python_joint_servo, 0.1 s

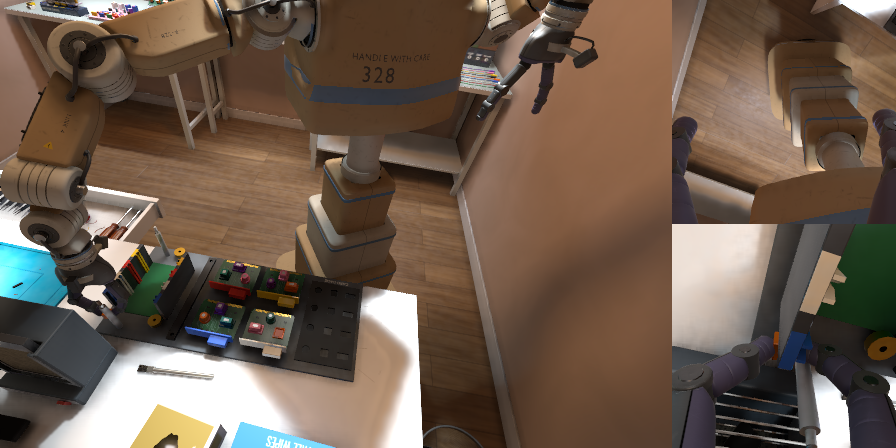R joints 35 81 -77 59 -39 13 1, 238 -695 48, 15 -5 -99, 28 96 0, 10, tips 0 -14 145, 0 13 146. L joints 143 20 -103 119 -69 46 -78, 281 144 438, 0 0 -100, 0 -100 0, 126, tips 0 75 146, 0 -74 147. Torso joints 567. Base. Camera 682 -431 689, -61 33 -72, 38 92 11
right.servo_j([0.604, 1.406, -1.343, 1.030, -0.681, 0.226, 0.018])
right.gripper.move(0.010)
right.move_thumb(0.000, -0.014, 0.145)
right.move_index(0.000, 0.013, 0.146)
left.servo_j([2.504, 0.344, -1.801, 2.074, -1.199, 0.802, -1.359])
left.gripper.move(0.126)
left.move_thumb(0.000, 0.075, 0.146)
left.move_index(0.000, -0.074, 0.147)
torso.move(0.567)
base.move(0.000, 0.000, 0.000)

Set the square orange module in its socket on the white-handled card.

right.servo_j([0.653, 1.536, -1.297, 1.188, -0.780, 0.197, 0.035])
right.gripper.move(0.000)
right.move_thumb(0.000, 0.001, 0.138)
right.move_index(0.000, -0.009, 0.136)
